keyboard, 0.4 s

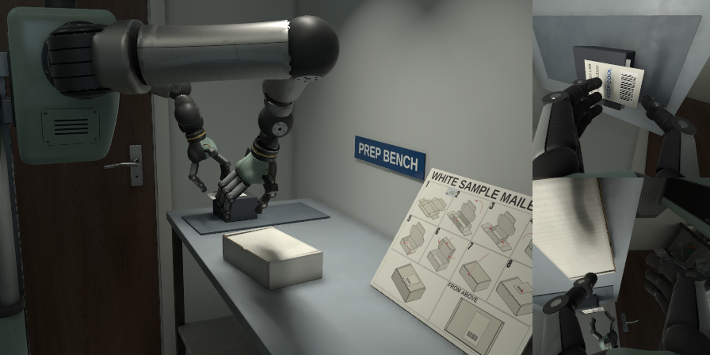R -54 341 1260, -32 90 30, -85 -13 -51, 71, tips 0 -46 145, 23 44 147, 0 43 147, -23 44 147. L -164 384 1722, 31 94 14, -85 35 -40, 57, tips 0 38 145, 23 -36 147, 0 -36 147, -23 -36 147. Base. Camera 1391, 0 21 98, 100 0 0

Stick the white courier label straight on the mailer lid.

L> d9 f27 w2 x5 thumb 0 -4 0 index 0 3 0 middle 0 1 0 ring 0 2 0
